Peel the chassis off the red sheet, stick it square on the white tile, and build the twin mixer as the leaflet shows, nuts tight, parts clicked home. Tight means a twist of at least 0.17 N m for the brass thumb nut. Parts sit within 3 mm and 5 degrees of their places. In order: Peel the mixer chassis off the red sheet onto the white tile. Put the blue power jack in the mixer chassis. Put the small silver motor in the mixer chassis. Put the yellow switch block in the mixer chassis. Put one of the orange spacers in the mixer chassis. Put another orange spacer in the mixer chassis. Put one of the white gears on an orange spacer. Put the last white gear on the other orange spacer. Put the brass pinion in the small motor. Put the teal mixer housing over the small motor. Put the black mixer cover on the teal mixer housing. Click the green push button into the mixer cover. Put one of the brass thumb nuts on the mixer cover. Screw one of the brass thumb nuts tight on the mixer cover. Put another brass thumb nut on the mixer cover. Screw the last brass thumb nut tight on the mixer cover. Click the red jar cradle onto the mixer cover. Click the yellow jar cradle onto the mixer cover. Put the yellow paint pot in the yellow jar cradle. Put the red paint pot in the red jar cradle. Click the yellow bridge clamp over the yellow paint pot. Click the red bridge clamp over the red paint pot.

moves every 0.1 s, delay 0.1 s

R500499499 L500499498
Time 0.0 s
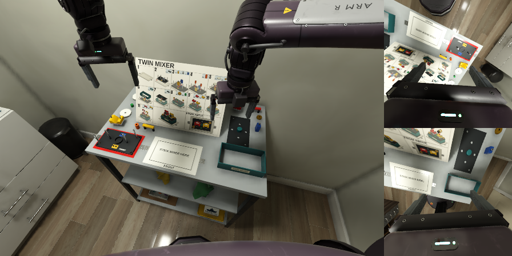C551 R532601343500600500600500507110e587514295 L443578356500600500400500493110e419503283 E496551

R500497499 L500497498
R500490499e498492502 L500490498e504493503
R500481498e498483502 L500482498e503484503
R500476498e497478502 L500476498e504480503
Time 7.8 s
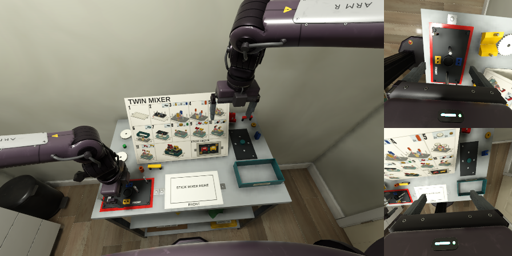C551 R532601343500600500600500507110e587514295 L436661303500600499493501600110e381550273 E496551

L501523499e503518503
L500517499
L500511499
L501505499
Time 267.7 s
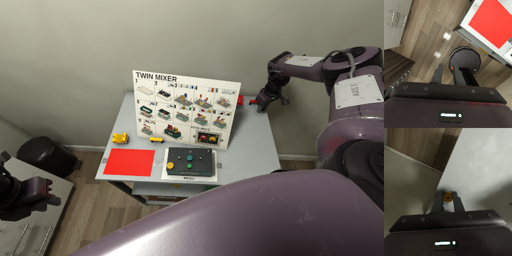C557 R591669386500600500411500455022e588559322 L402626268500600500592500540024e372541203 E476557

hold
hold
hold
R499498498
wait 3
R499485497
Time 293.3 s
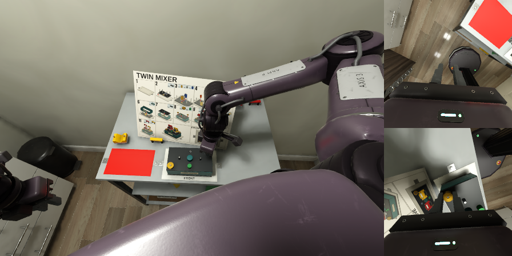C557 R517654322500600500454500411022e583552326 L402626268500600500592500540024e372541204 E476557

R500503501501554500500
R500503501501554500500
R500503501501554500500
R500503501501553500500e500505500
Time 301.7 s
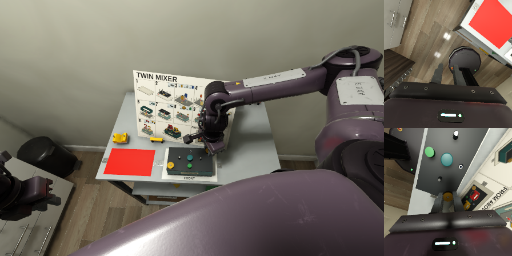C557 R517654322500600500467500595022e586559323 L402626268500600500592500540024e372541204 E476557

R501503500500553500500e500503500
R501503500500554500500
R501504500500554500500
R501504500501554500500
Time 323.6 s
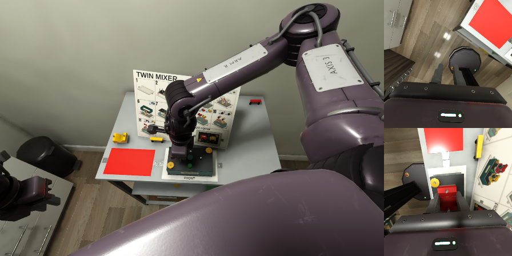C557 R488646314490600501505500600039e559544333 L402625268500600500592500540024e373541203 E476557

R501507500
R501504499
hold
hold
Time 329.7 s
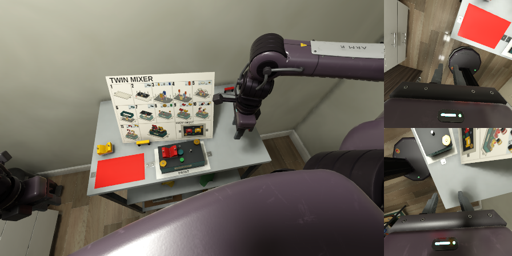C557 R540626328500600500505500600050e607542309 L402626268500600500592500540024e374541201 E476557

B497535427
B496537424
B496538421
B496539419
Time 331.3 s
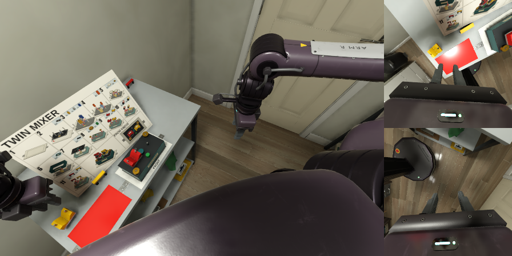C557 R540626328500600500505500600050e607542308 L402626268500600500592500540024e374541203 E476557

B499513473
B499509481
B499505490
hold
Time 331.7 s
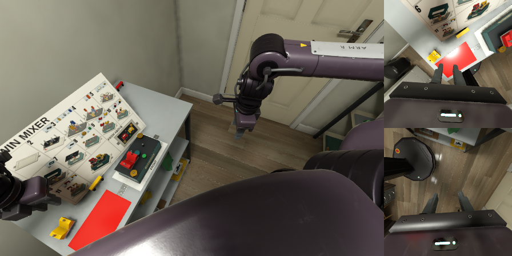C557 R540626328500600500505500600050e608542306 L402626268500600500592500540024e373541204 E476557

hold
hold
hold
hold
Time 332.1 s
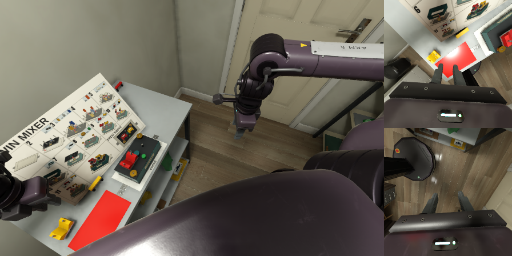C557 R540626328500600500505500600050e607542305 L402626268500600500592500540024e372541204 E476557

hold
E505500
E526498
E557495
E590492
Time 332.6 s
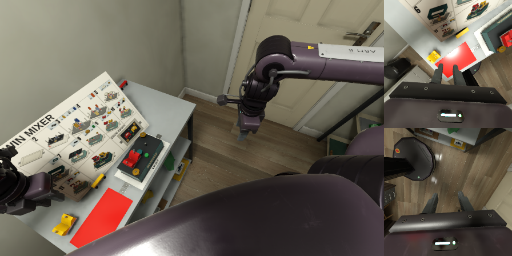C557 R546626326500600500511500599050e612542299 L404626274500600500594500535024e371541211 E480557

E612490
E617489
E603490
E573493
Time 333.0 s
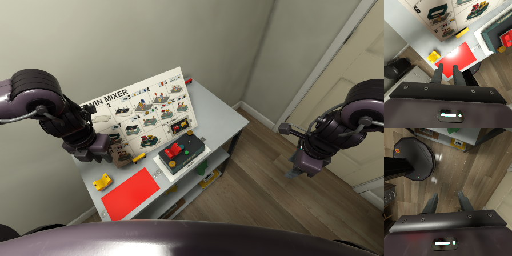C554 R583627294500600500554500584050e630543240 L433627311500600500599500489024e375541271 E506554

hold
hold
hold
hold
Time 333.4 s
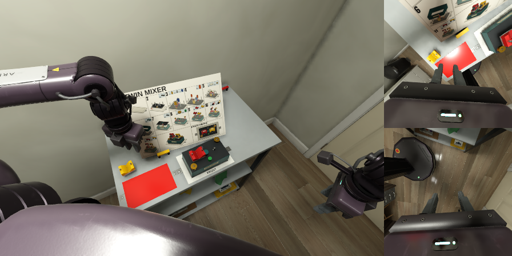C553 R593627277500600500569500572050e629543215 L449627322500600500596500470024e385542293 E517553

hold
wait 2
L496505499500504500530
L492511498500509500500
L488517497500512500500
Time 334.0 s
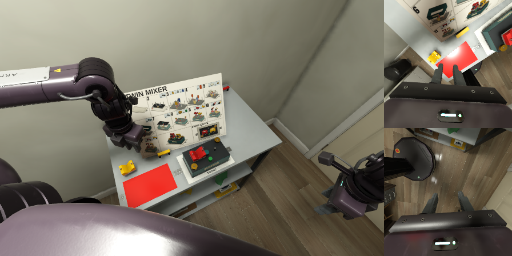C553 R593627277500600500569500572050e629543215 L449629322500600500594500466024e385542293 E517553

L486520497500515500500
L485522498500516500500
L485522498501516500500
L485522498501516499500
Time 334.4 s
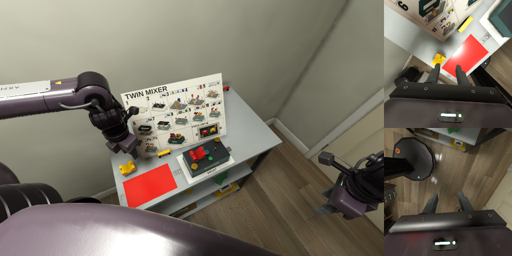C553 R593627277500600500569500572050e629543215 L443638322499600500584500446046e382546290 E517553

L485522497500517499500
L485522497500517500500
L486522497500516500500
L487519498501515500500
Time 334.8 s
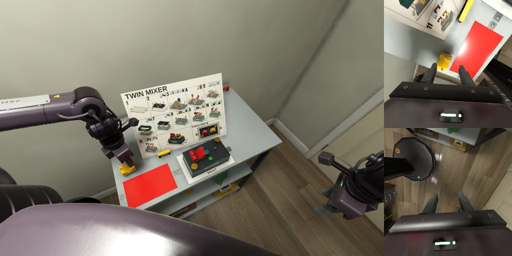C553 R593627277500600500569500572050e629543215 L436648321500600500567500426054e380550285 E517553

L489516498501513500500
L492512498500509500500
L494507499500506500500
L497503499
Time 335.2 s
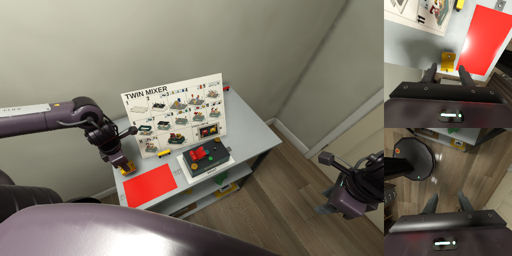C553 R593627277500600500569500572050e629543215 L432655321500600500554500416054e379551283 E517553

hold
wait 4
L501499499
hold
hold
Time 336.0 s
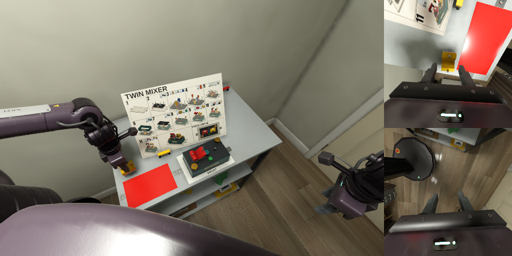C553 R593627277500600500569500572050e629543215 L432656321500600500553500415054e379551283 E517553

hold
L500509498
L500519498500501500500
L500522499
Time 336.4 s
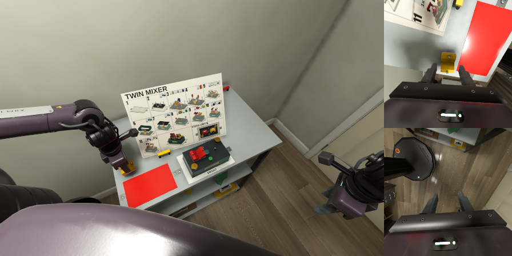C553 R593627277500600500569500572050e629543215 L432658321500600500553500415054e379551284 E517553

L500521500e506505510
L500516499e504506506
L500511498e502505504
L500505499e503501505
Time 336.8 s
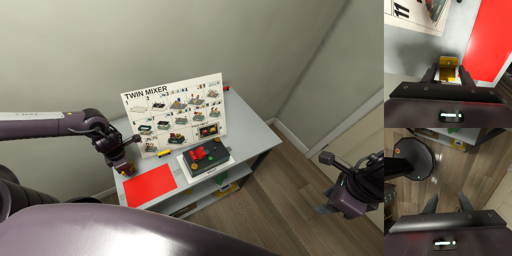C553 R593627277500600500569500572050e629543215 L432667320500600500552500415054e381553288 E517553

Le500500502
hold
L500499499500500500460
L500499499500500500460
L500500499500500500460
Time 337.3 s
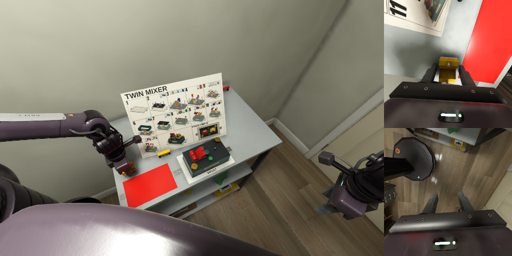C553 R593627277500600500569500572050e629543215 L432668321500600500552500415054e382553288 E517553

hold
L499499499500500500460
L499499499500500500490
L500499499501500500490
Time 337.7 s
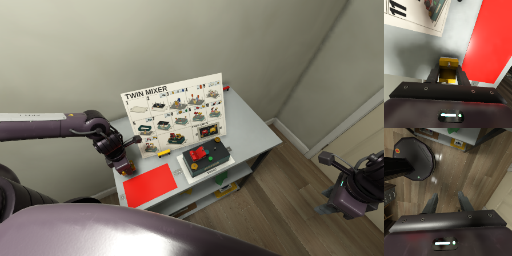C553 R593627277500600500569500572050e629543215 L432668320500600500552500415039e382553288 E517553

L500499499501500500490
L500500498500500500500
hold
L500499499
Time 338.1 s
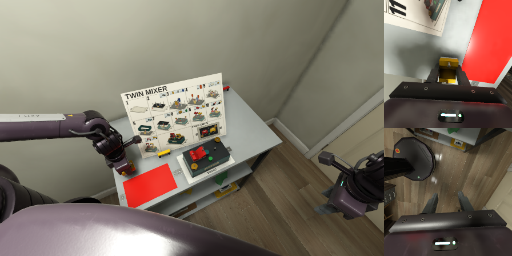C553 R593627277500600500569500572050e629543215 L432668320500600500552500415039e381553288 E517553

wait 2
L502486499
L506474500
L520471503
L535473506500501500500
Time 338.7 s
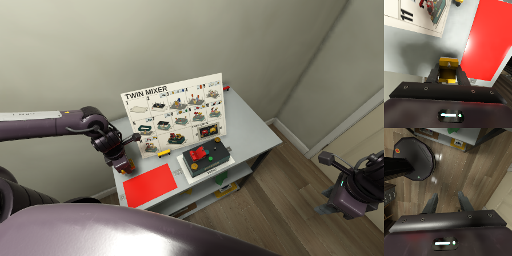C553 R593627277500600500569500572050e629543215 L433662320500600500552500415039e380552286 E517553

L545477508
L548480508499502501500
L548481508500502500500
L548481508500502500500
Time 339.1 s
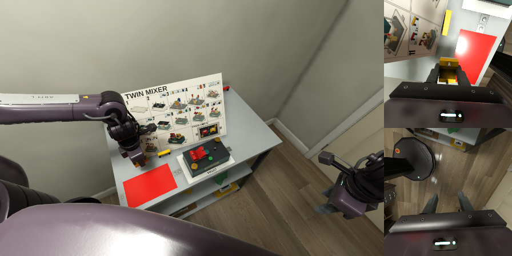C553 R593627277500600500569500572050e629543215 L451652324500600500550500414039e389550300 E517553

L548481507
L548480508500501500500
L547481508500502499500e540490526
L547481508500502499500e543486523
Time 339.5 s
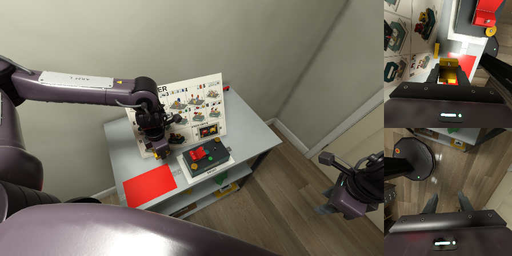C553 R593627277500600500569500572050e629543215 L473643328500600500548500413039e406548315 E517553

L548482508500502500500e548481521
L549484508e551481518
L549490508501501499500e551487513
L549496509501502499500e553486508
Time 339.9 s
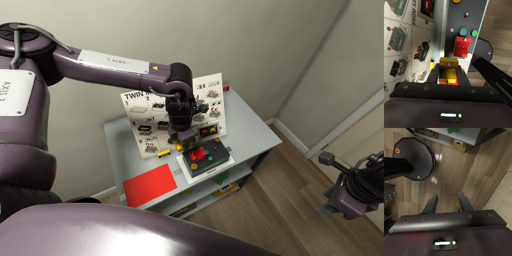C553 R593627277500600500569500572050e629543215 L494636331500600499546500411039e426541323 E517553

L549500509e555493505
L548504509500502500500e551503503
L539516506
L527525504500501499500
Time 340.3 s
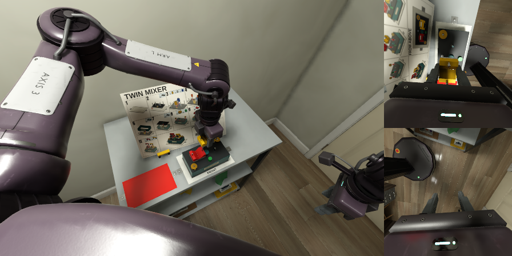C553 R593627277500600500569500572050e628543215 L516636335500600500544500410039e449538326 E517553

L513524502
L503518501
L499510500
hold
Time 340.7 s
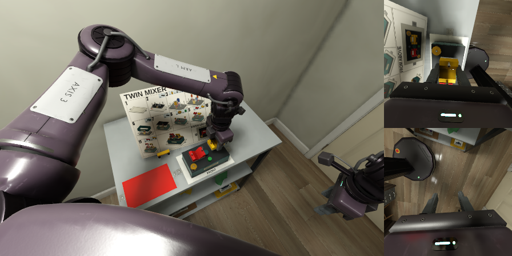C553 R593627276500600500569500572050e628543215 L524646337500600499543499410039e458544326 E517553

hold
hold
hold
hold
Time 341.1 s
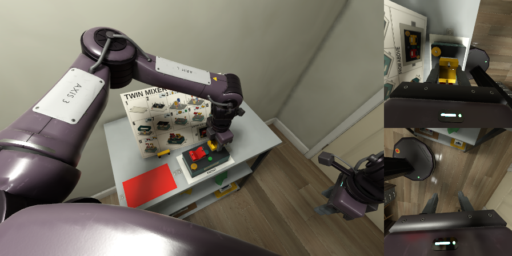C553 R593627277500600500569500572050e628543215 L525647337500600500543500410039e458545326 E517553

L497499500
hold
L497499499
hold
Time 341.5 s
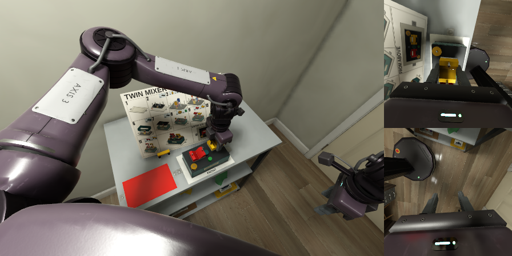C553 R593627277500600500569500572050e628543215 L524647337500600500543500410039e458545326 E517553

hold
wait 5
L499502499
L500505499
L500506499
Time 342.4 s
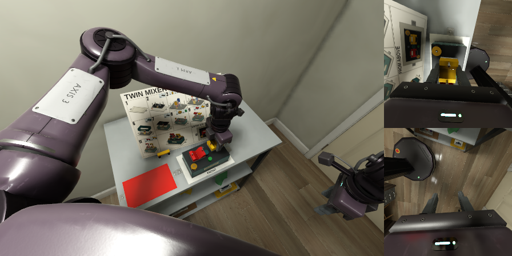C553 R593627277500600500569500572050e628543215 L524648337500600500543500410039e458545326 E517553

L499506499
hold
L498501499
hold
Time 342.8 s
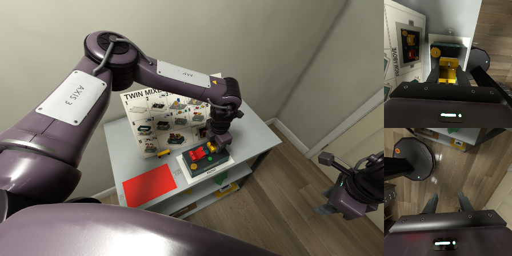C553 R593627277500600500569500572050e628543215 L524650337500600500543500410039e458546326 E517553

hold
L499503499
L499506499
L498506499
L498504499
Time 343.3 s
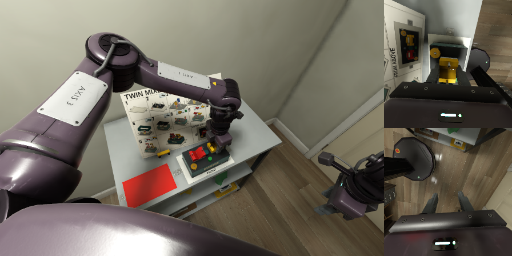C553 R593627277500600500569500572050e628543215 L524652337500600500543500410039e459547326 E517553

hold
hold
L498505499
L498508499
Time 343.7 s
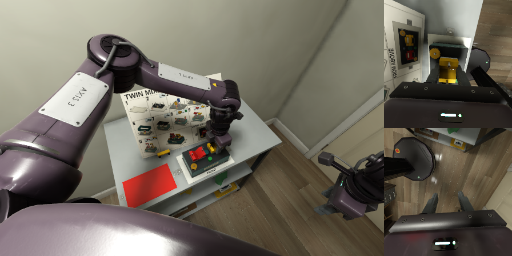C553 R593627277500600500569500572050e628543215 L524652337500600500543500410039e459548326 E517553

L498510499
L498513499
L498514499
L498515499
